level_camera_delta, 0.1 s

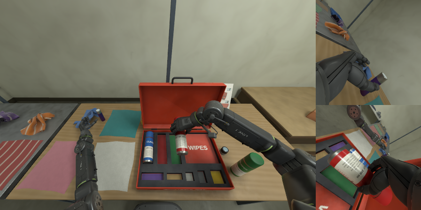R 112 466 291, 0 99 16, -100 0 0, 45, tips 12 9 105, 17 67 105, 3 67 105, -11 67 102, -23 62 92. L -445 552 450, 26 1 97, 97 -1 -26, 59, tips 12 -4 105, 18 -76 105, 3 -76 105, -11 -76 102, -23 -75 91. Base. Head 0 43. Camera 649, 0 68 73, 100 0 0

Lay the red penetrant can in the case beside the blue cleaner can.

R450520497487500500485t500538488i500479495m500488497r501494499l500499500 L500500500500500500500t500500500i500500500m500500500r500500500l500500500 B500500500 E499500
